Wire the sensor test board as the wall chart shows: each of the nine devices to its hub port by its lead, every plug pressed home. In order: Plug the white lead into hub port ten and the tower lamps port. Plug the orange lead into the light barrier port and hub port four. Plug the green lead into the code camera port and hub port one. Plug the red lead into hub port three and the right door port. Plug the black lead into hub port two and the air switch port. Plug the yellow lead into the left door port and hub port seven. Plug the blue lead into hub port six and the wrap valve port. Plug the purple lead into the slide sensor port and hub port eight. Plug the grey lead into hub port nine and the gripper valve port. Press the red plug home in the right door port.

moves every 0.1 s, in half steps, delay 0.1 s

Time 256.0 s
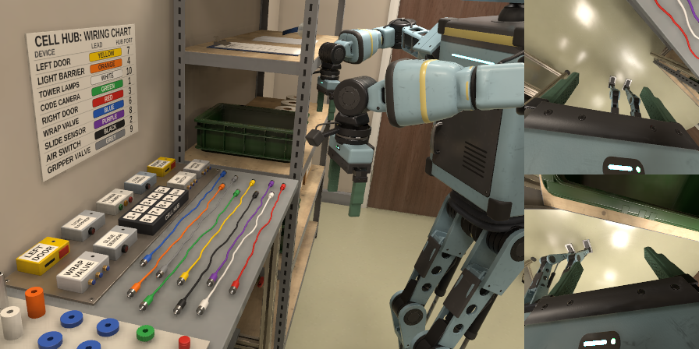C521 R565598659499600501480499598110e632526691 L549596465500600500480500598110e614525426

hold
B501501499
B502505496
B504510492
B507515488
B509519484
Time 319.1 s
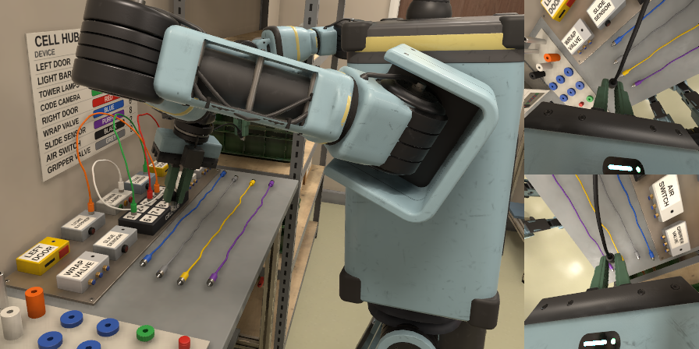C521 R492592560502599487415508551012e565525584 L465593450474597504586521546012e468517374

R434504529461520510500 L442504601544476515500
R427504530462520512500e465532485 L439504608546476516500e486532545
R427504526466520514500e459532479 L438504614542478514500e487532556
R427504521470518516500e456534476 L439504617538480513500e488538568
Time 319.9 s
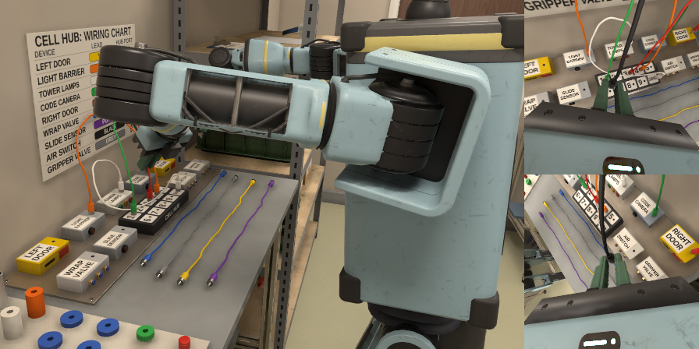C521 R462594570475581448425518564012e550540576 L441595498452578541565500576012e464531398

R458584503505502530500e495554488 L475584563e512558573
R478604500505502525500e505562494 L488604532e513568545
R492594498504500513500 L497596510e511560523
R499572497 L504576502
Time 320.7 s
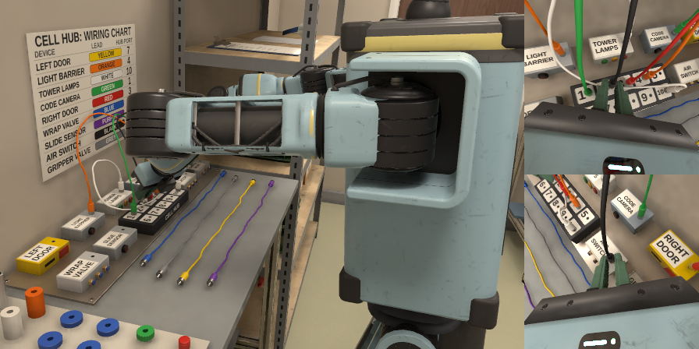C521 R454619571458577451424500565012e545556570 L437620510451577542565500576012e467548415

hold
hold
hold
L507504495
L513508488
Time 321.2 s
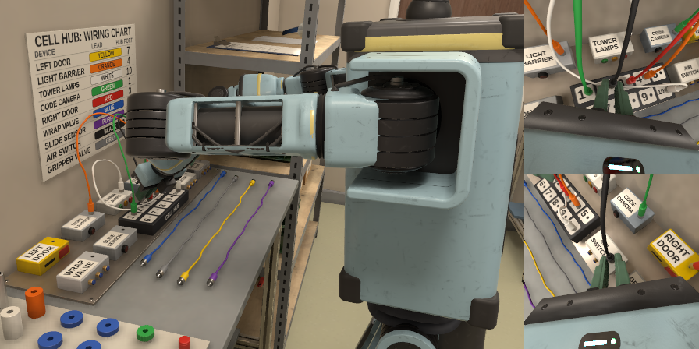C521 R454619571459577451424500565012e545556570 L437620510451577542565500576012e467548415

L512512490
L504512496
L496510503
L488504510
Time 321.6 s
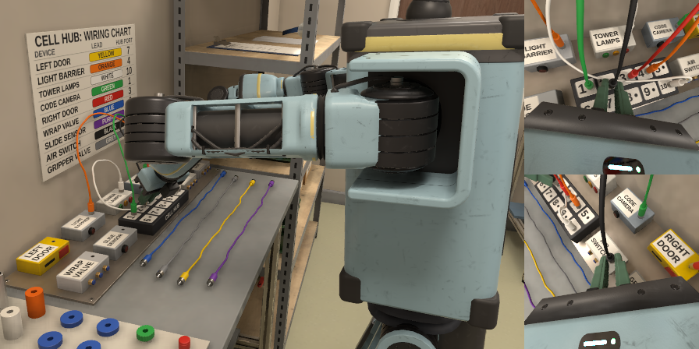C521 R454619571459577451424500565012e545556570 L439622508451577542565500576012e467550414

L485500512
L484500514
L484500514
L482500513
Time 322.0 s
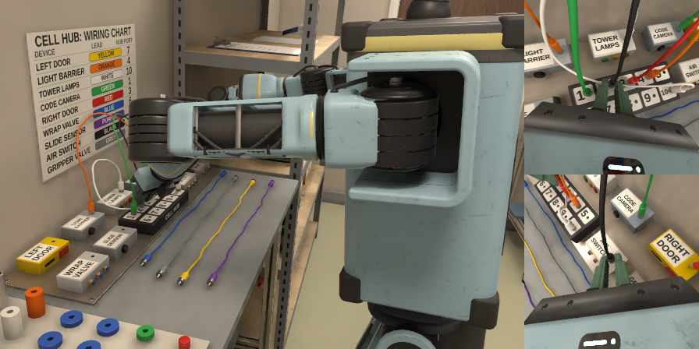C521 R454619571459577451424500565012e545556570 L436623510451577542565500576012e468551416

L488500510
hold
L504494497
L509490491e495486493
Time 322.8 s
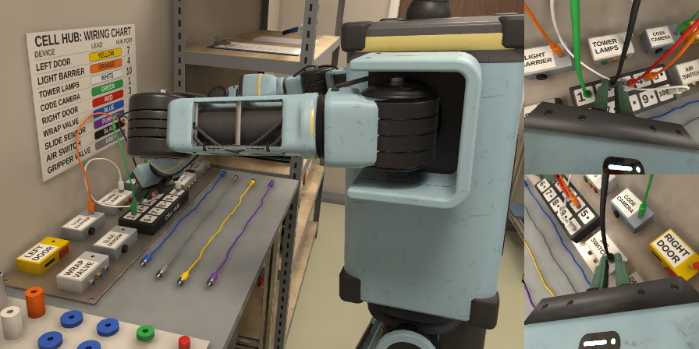C521 R454619571459577451424500565012e545556570 L437621510451577542565500576012e468549416

hold
hold
hold
R498504499 L500504500
R498510499 L498508499
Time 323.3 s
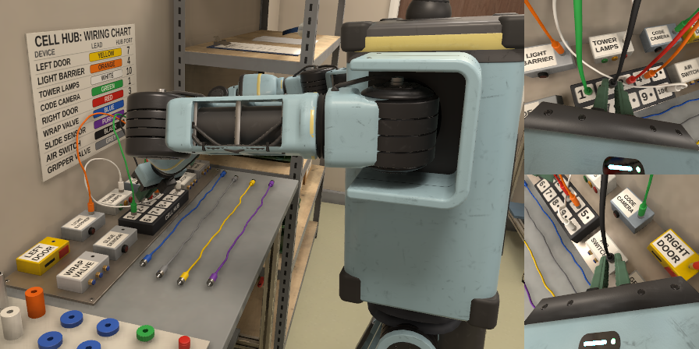C521 R454619571459577451424500565012e545556570 L437620510451577542565500576012e467548415

R498514499 L498512499
R500512500 L500512500
R500512500 L500512500
R500514500 L500512500
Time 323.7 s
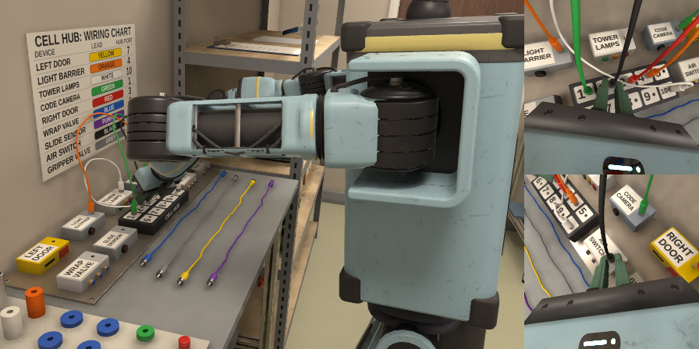C521 R454622571459577451424500565012e544558568 L437623509452577542565500576012e468550415

R500516500 L500514500
R500520500 L500520500
R498524499 L500524500
R498528499 L500526500
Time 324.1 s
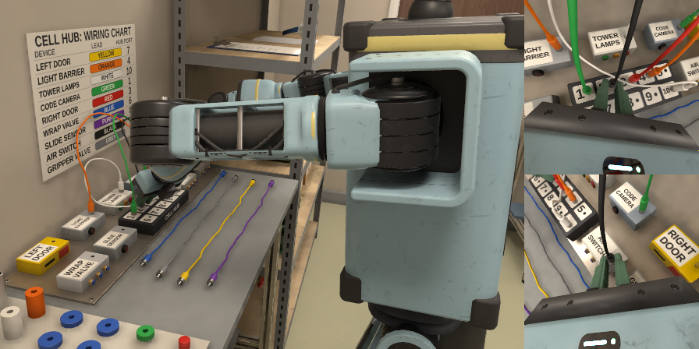C521 R454624571458576451424499565012e543559567 L437624510451576542565500576012e468551416

R498524499501500498500 L500522500
hold
L500518500
hold
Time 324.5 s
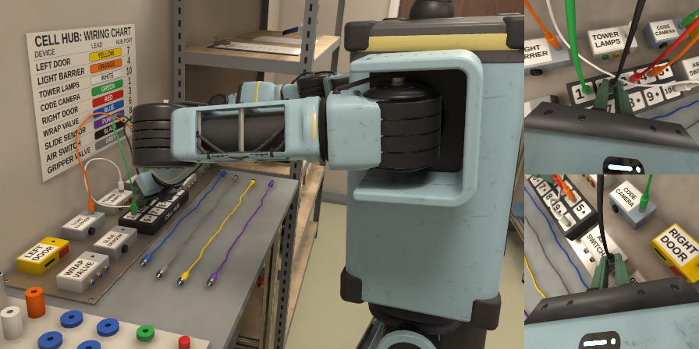C521 R454625571457576451424499565012e543560566 L437625510450576542565500576012e469553416

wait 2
R498518499
R500508500501500498500 L500508500
R500500500500500500500 L500500500498500499500
R500498500 L500498500
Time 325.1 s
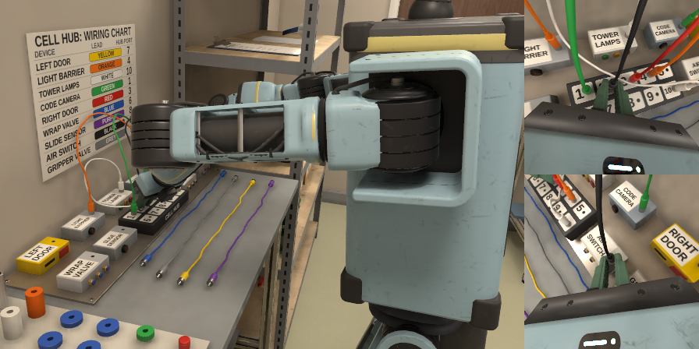C521 R454625571457575450424499565012e544561567 L437625510450576542565500576012e468553416

R500500500502500501515 L500500500500500500515
R500500500502500501508 L500500500500500500508
hold
hold
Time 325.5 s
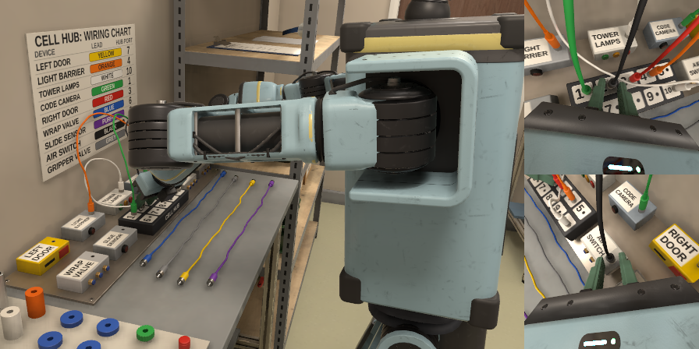C521 R454625571457575451424499565026e545560568 L437625510450576542565501576020e468553416

R504498502 L503498499
R509476509 L511476492e494476490
R517444515 L519444485e488456476
R525412513 L527416478e486444466
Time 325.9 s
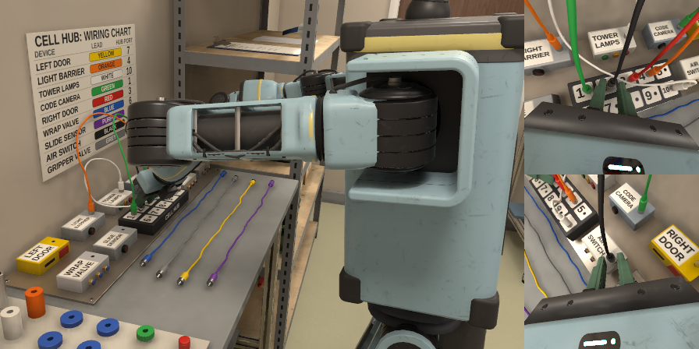C521 R455622572457576451424499565020e546559570 L438622509450576542565501576020e467550415

R531394505e551436550 L532402472e487436460
R536392491502498496500e553430545 L536402464496502498500e490432457
R540404478507498495500 L540416457491504495500e496436460
R542432474522494488500 L540446455476512490500e499440475
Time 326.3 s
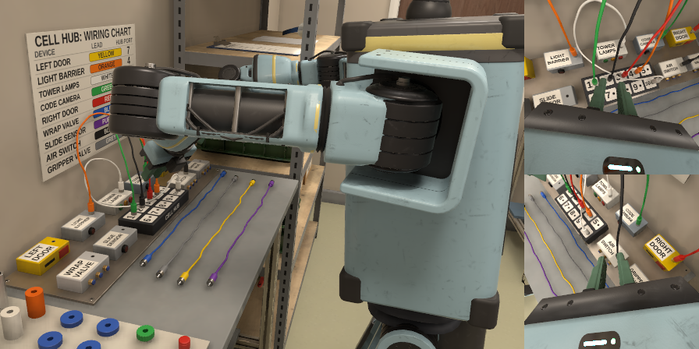C521 R461600573457576451424498565020e558545581 L444602503450576542566501575020e464536406

R540458478534490481500 L537472458462520486500
R538484479540490478500 L535496457455524482500
R537490480542490479500 L534502459453526483500
R539498481542488479500 L535510457453526483500
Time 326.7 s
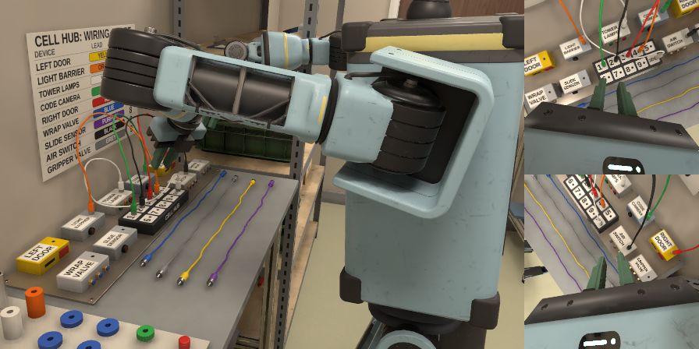C521 R470589568469589468420494560020e563533584 L452594493462588528575512565020e465525403

R538506483542488479500 L533516456453524483500
R537512485542490479500 L531524455453524483500
R536518487542490479500e472468479 L531526457453524483500
R535522489541490480500e469472478 L529530456454524484500
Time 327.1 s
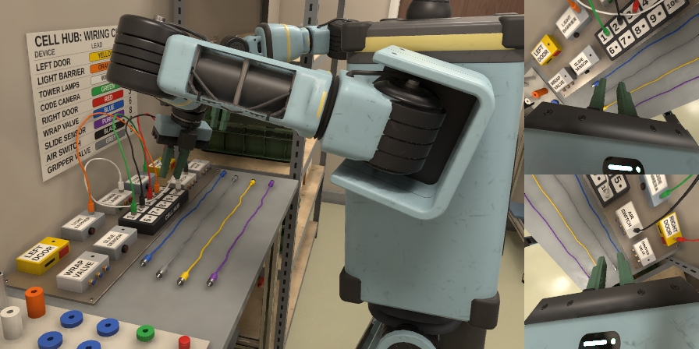C521 R478590563486599496414490551020e560525581 L459597483475597501588522543020e466523408

R537526489541490480500e464478473 L530534455454524484500
R538534492540490478500 L530538455454524484500
R537536494540490478500 L527538455454524484500
R538548497542490479500 L526546453454524484500
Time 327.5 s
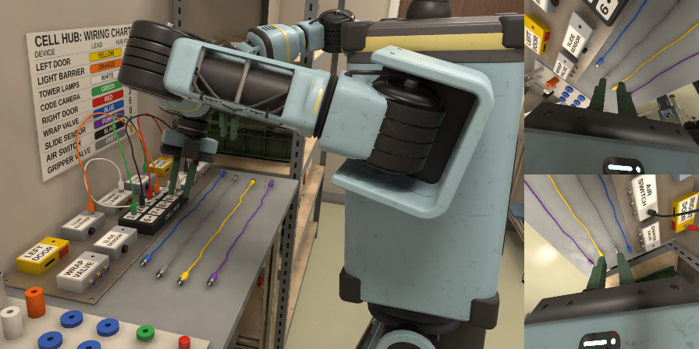C521 R485595561500597526409489541020e553520576 L465603473484594471596522518020e468525416

R538552501541490480500 L524548452455524486500e511532546
R538558508541490480500 L523552454455526486500e514538547
R537568519542490479500e456552471 L523554455454524484500e518548545
R536580531539490480500e463570472 L518558455456524485500
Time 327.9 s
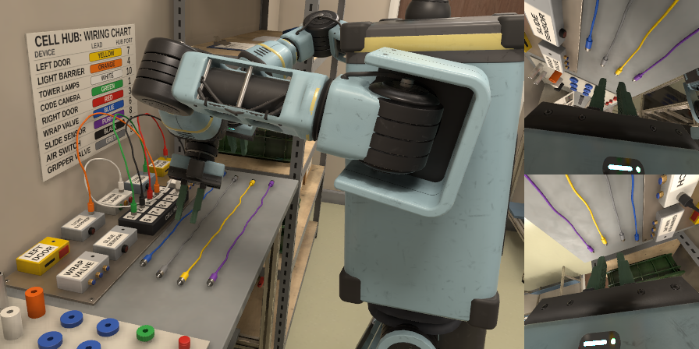C521 R494607561512583554405493531020e542523569 L471614463485581444599513493020e470533426

R533590541536490482500e469574473 L513560457460522486500
R523576543523494489500e490570493 L506546470475514492500
R516556535509498496500e507556508 L502530483490506497500
R507528521 L501514494
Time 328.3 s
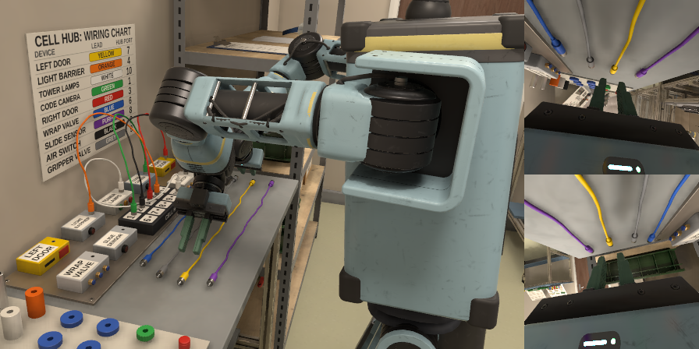C521 R501624569518565574403499524020e537538565 L473626454482565426597500477020e474544433

L501506498500500500500
hold
R501502498
R501504503 L499502497
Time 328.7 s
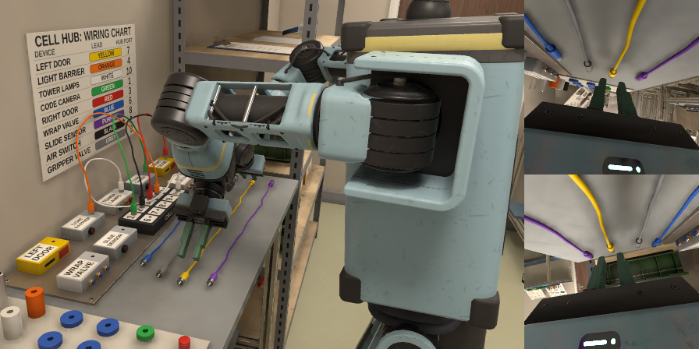C521 R502627572518564575403499524020e538542566 L473627453482564425597499476020e475546433

R504512518501498498500e512516511 L498512481500502500500
R507522530e522528518 L497526467500506500500
R508528533e519526516 L495530466
R506528528500498500500e513518509 L494526472
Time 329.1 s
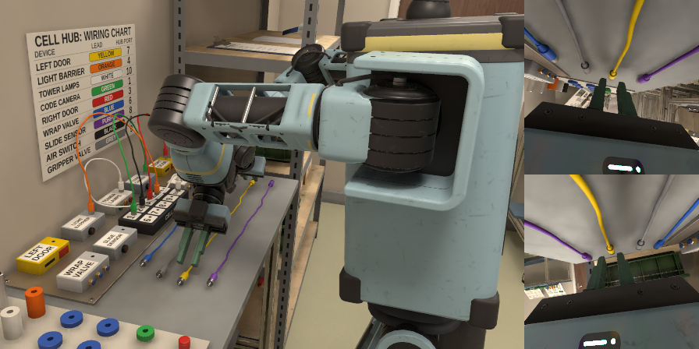C521 R503630575518564575403500523020e540545568 L473630450480564426597499474020e474547431

R504522515e509516505 L495520484
R501512507e509516505 L496514494
R502510501e507518504 L501512498
R500506500e507514504
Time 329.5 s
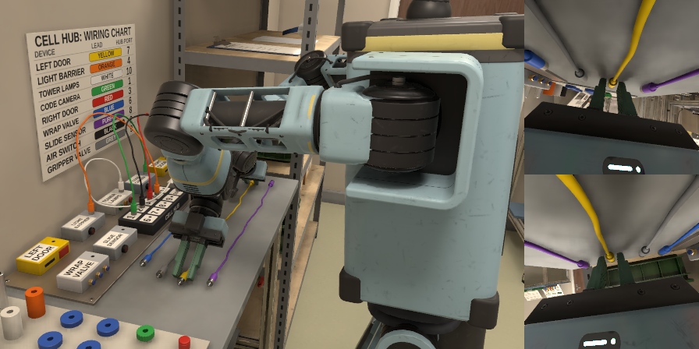C521 R503634579517564575403500522020e543549569 L472635446480564426596499474020e473549429

hold
hold
R500504500498500499500
R500504500498500499480 L501506498501500498480
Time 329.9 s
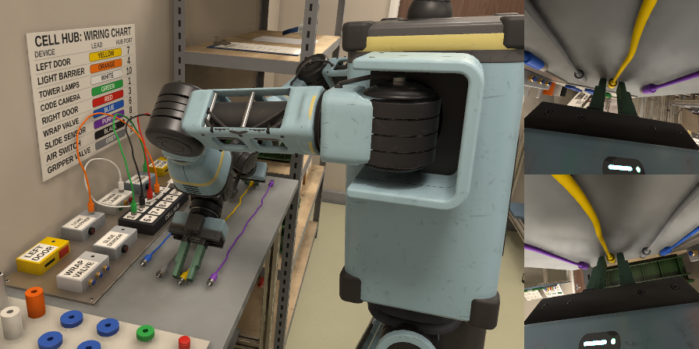C521 R504635579517563575403500522020e543550570 L472635446480563425596500474020e473549429

hold
hold
hold
hold
hold
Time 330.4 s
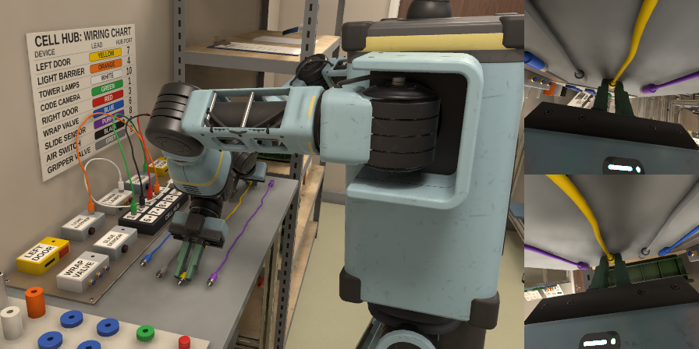C521 R503635579517564575403500522012e543550570 L472635446480563425596499474012e473549429

R502472501497500501500 L501474498503498499500
R503438499495502502500 L502438501506496501500
R499404497486506511500 L499402506519488507500
R505396491474512516500 L504394506530482511500e476406441
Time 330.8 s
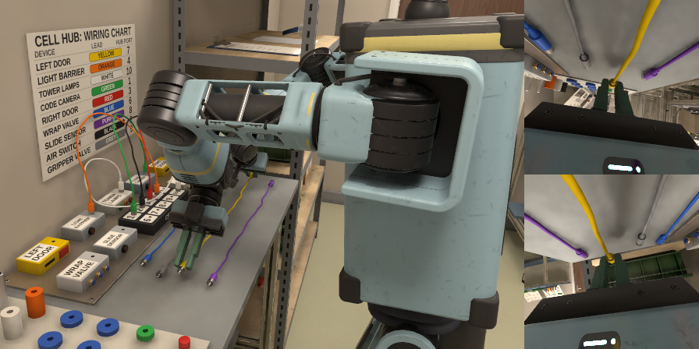C521 R503626579516567573403498523012e546546572 L472626446481566428597501476012e471544427

R505400489465514520500 L504400509538478513500e482408430
R506418488462514521500 L504416511541476512500e486426426
R501430485460516522500 L498430513543474513500e492440422
R497446480461516520500 L492446512543474513500
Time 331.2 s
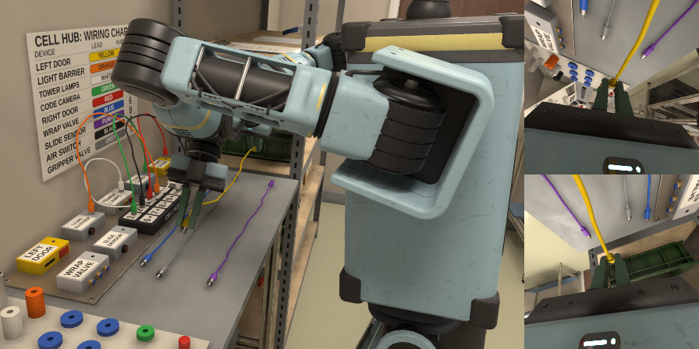C521 R504605577510585552407490534012e560533582 L472605448484584447599515495012e466525412

R482452473461516520500 L479452510544474515500
R475464465460516518500 L470464507545474514500
R464470457461516516500e507494504 L459472506545476514500
R455476451461518516500e496496498 L446476504544476515500
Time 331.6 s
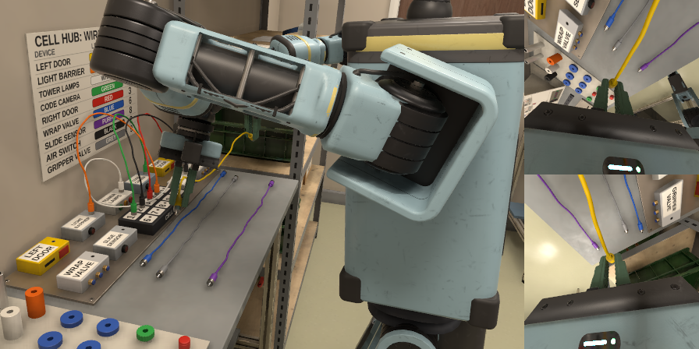C521 R500596570501597524413488549012e569530586 L467596450483595475595523521012e466517395

R447484442461518516500e487504495 L437484504544476515500
R439488438461518516500 L430488505544476515500
R434498431461518516500 L424498504545476514500
R428500425461518519500 L415500504544476515500e512526437
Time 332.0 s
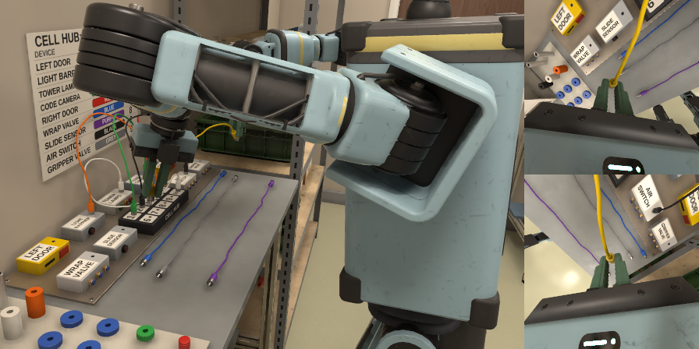C521 R488592558490599496422495563012e567531585 L453592452475597503587521545012e467519377

R423504421463520520500 L409504503544474515500e512528445
R419504416462520521500 L402504504544474515500e510534454
R416506408463518520500 L396506510542476514500e505538469
R415504401467518521500 L393504517539478515500e500534487
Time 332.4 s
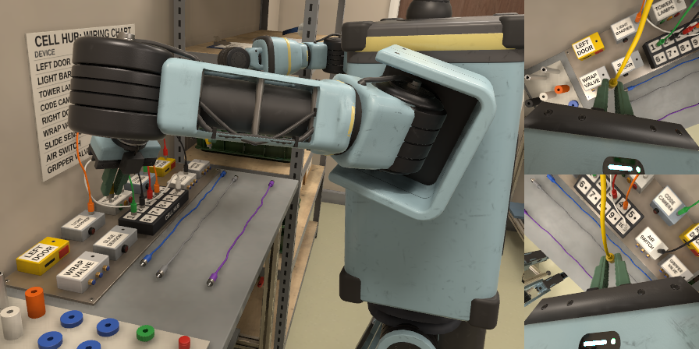C521 R470593540473592472432503574012e559536582 L433593453462588528574511566012e469525365

R422506398474516520500 L396506524532482512500e494530508
R429512397482512518500 L402510529525488508500e488528528
R435528402491506518500 L410528531512494506500e484528546
R443552413500502518500 L421552527e482534558
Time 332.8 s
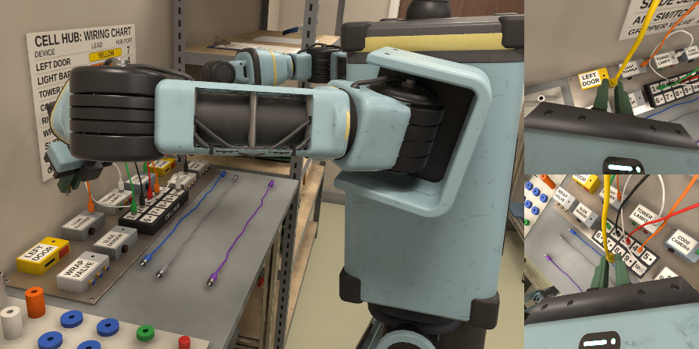C521 R453594519457581460439507579012e547543574 L411595459453578541565500576012e467532366

R466586443504500515500 L449584521e485546553
R484604470503500513500 L476604512500500500500e493554541
R497596492 L495596506e497550528
R501568498 L502568505e500536518
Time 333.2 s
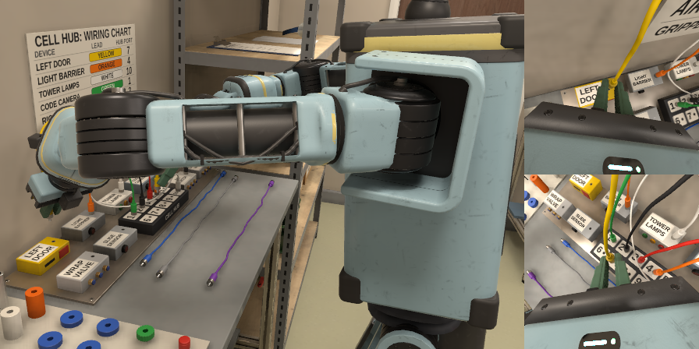C521 R446613508449577461439500580012e540552566 L401613463452577541565500576012e465541377

R504542500 L504542502
hold
hold
L503502499
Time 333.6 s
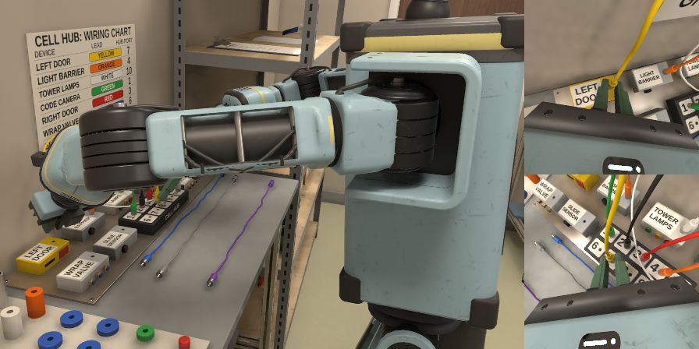C521 R446619508449577461439500580012e539557564 L401619463452577542565500576012e465546380

hold
hold
hold
hold
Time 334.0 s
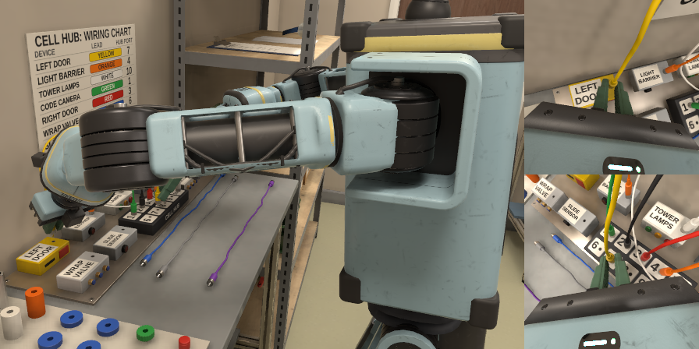C521 R446619508449577461439500579012e539557564 L402620463452577541565500576012e465546380

hold
R497504501 L499506502
R495508502 L499510502
R496510500 L499512502
R497510501 L500510500
R500512500 L502512501
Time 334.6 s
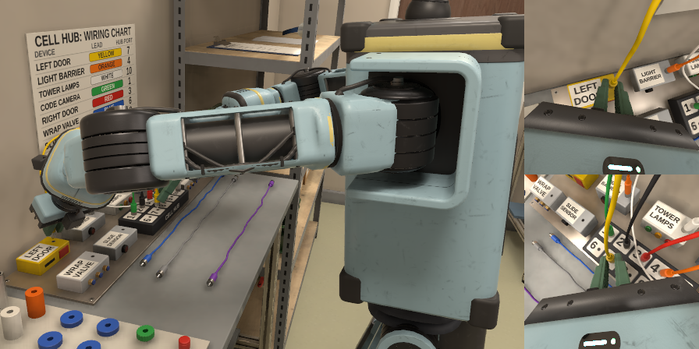C521 R446621508449577461439500579012e539558564 L402621463452577541565500576012e465547380

R502514501 L502514501
R500514500 L500516500
R500520500 L500520500
R500524500 L499524502
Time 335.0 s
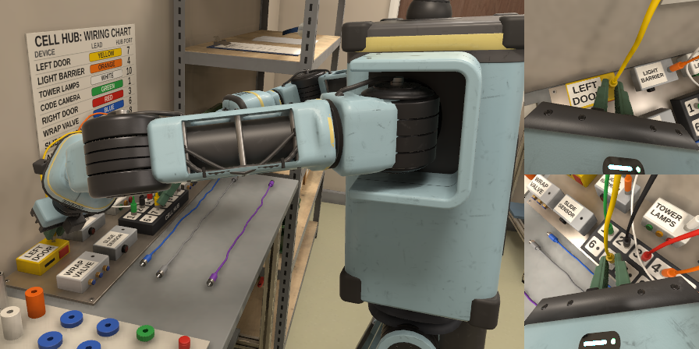C521 R446623508449577461439499579012e539559563 L402623463452577542565500576012e465548381

R500526500 L499526502
R498524499 L499524502
R498518499
hold
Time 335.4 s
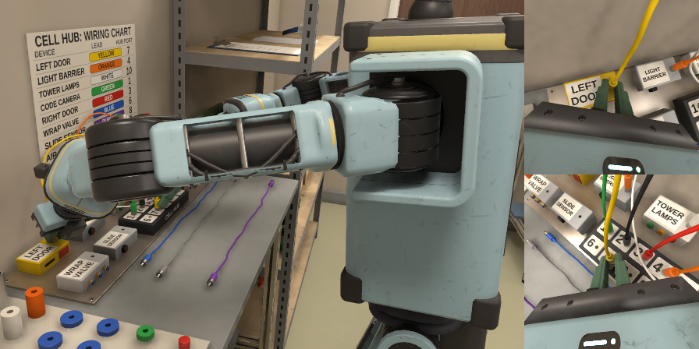C521 R446624508448576461439499580012e539560563 L402625463451576542565500576012e465550381

hold
R500508500501500498500 L499508502498500499500
R500498500500500500500 L499498502500500500500
hold
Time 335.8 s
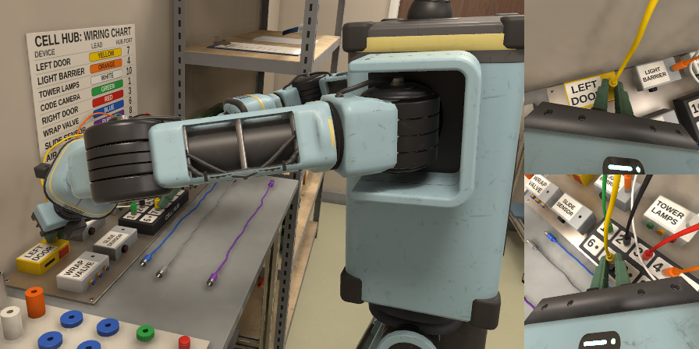C521 R446624508447575461439499580012e540561563 L402625463451576542565500576012e465550381

R500498500502498501515 L499498502500500500515
R500500500502500501508 L499498502500500500508
R500500500
hold
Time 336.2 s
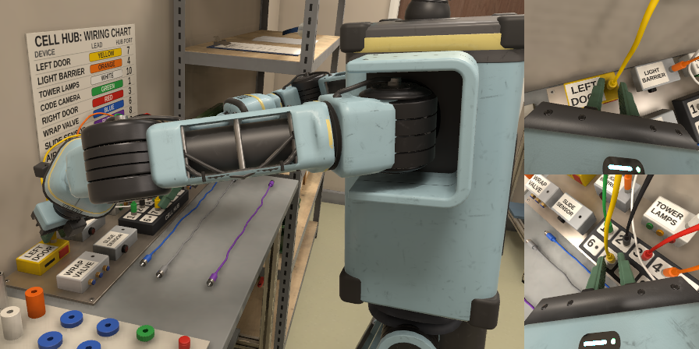C521 R446624508447576461439498580020e540560564 L402625464451576542565500576020e465550380

R502498501e499490502 L504500497
R510476507 L511476492
R518446518 L518446487e503464468
R527418527504498497500 L527418487496502500500e503444463
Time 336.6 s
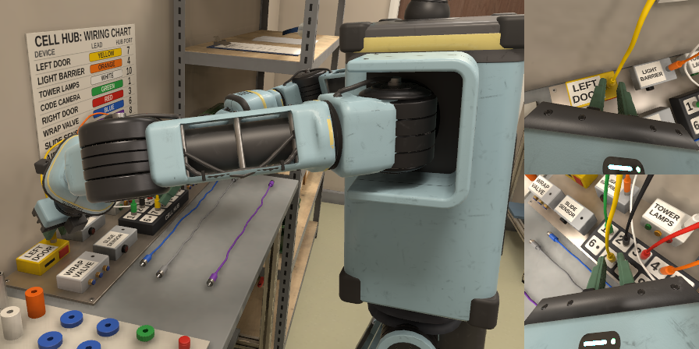C521 R447620509447576461439498580020e540558565 L403621462451576542565500576020e465549379

R530406533508496493500 L534406490490506497500e503436472
R528418541521490486500 L538418497476512490500
R526432547532486480500 L538432501462520486500
R525452553539484477500 L542452506457524483500
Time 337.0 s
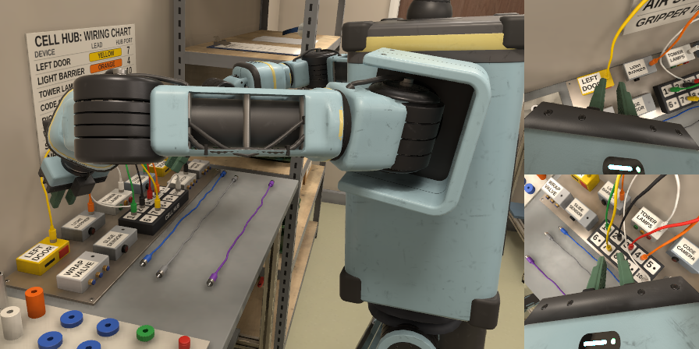C521 R453601517454583468436494576020e545545572 L410602461456583535570507571020e465535373

R526466556539484475500 L543466508457524483500
R526478560539484475500 L546478512455524482500
R524488564539484475500e484458483 L544486511454524484500
R525498566539484475500e484464483 L545498514454524484500
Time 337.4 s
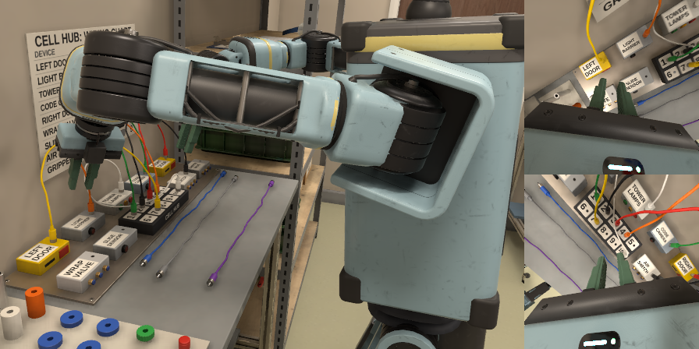C521 R459594529473596489426486565020e542534570 L420595462471595513583518553020e464526383

R525504571539484475500e486472484 L546506515456522485500
R525514571539486477500e486484484 L546514515456522485500
R525518575540486478500e488490485 L546518515456524485500
R527528576539484477500e488498485 L548528515456524485500
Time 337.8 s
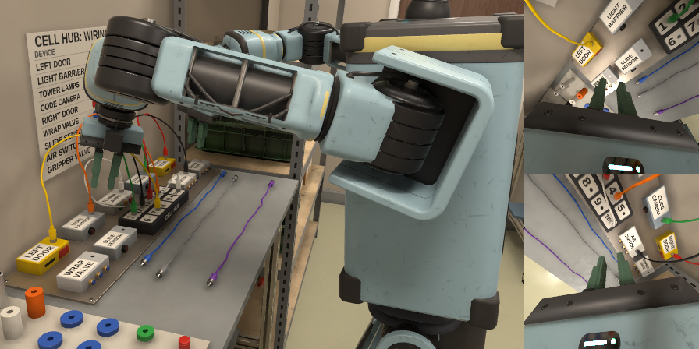C521 R465596545491598516416484552020e539528567 L430596465481597484593523530020e465523400

R526536578539484477500e487504487 L548536515456522485500
R525542580539486477500 L548542515456522485500
R524550581539486477500 L546550515458522486500
R525556584540484478500 L545556514458524486500
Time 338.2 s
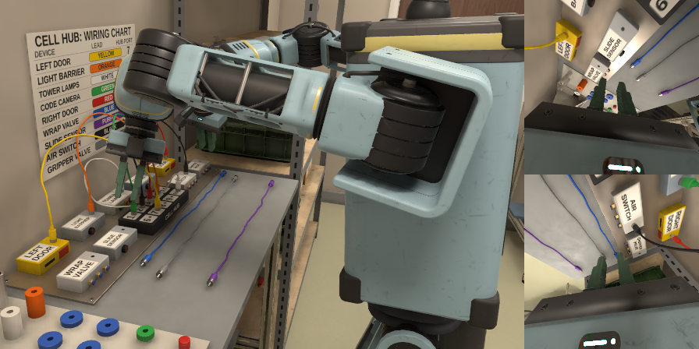C521 R471604562505590543408487538020e537529564 L440604468486589456598518506020e468528419

R525562584540484478500 L543564513458524486500
R523572583539486477500 L541574507456524485500
R519576577535486480500e488570483 L535576502458522486500
R514568556528488485500e498574490 L522566496470516489500
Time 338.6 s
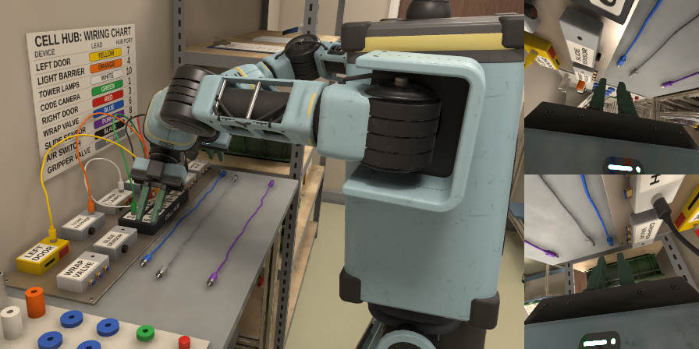C521 R476618580514573567403496524020e533537561 L449619469485572432599506484020e477543438

R511552537518492491500e502560492 L511548492482510495500
R504530518 L505528491
L502510496498502499500
hold
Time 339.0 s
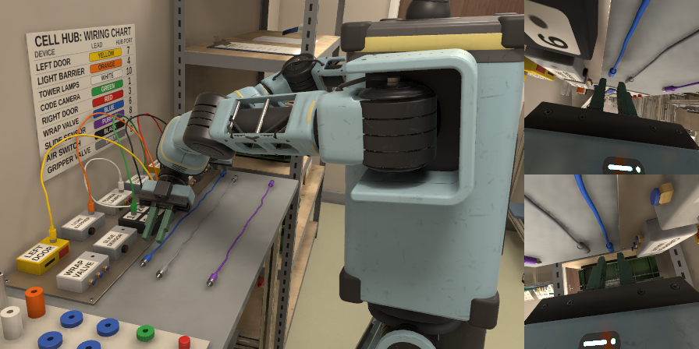C521 R478627587514564576402499519020e533549559 L452627468483564425598500478020e485555446

hold
hold
hold
R505512516500502500497 L498504495500502500500
R509524531501504498500 L497510487
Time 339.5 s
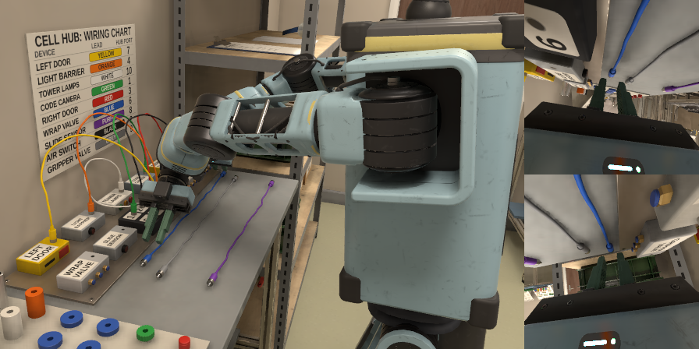C521 R478627587514564576402499519020e533550559 L452628468483564425597499478020e486556446

R510526534 L497512487500504500500
R506518528500502500500 L497510487500504500500
R505512516 L497508487500504500500
R503510504 L498512486500504500500
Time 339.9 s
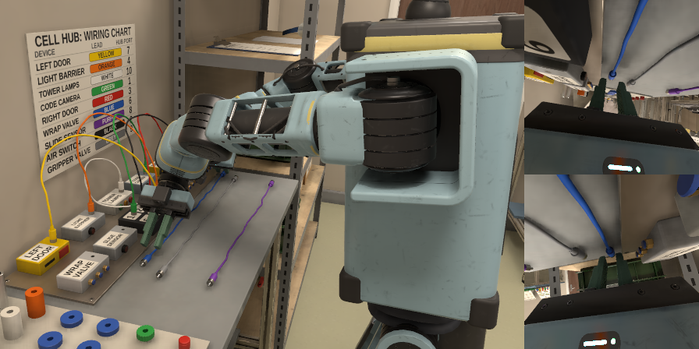C521 R480632594517564575402500522017e534553559 L451630466481564426597500475020e484556443

L497518480
R501502498 L494524477
R500506500 L495522484
R500510500 L498514495
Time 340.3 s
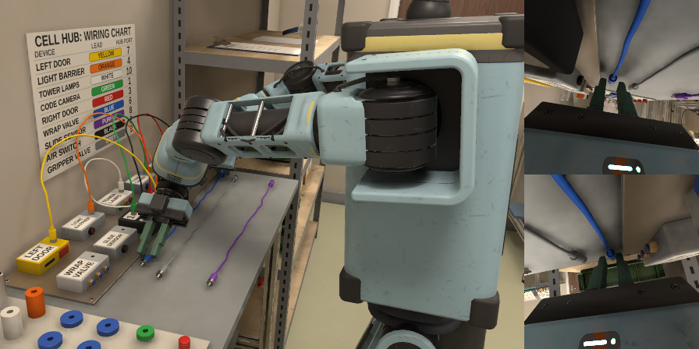C521 R481633594517564575402500522017e534554559 L450633462480564426596500474020e482557440

R500510500 L500508500
R500508500 L500506500
hold
hold
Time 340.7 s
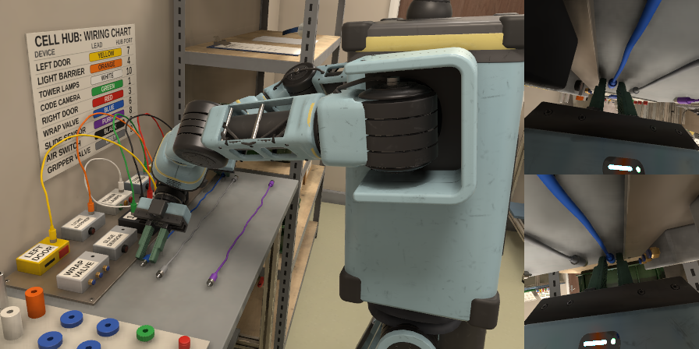C521 R481634594517564575402500522017e534555559 L450635461480564426596500473020e482558440

hold
R500504500498500499483 L500506500502500501480
hold
hold
L500506500501500498500
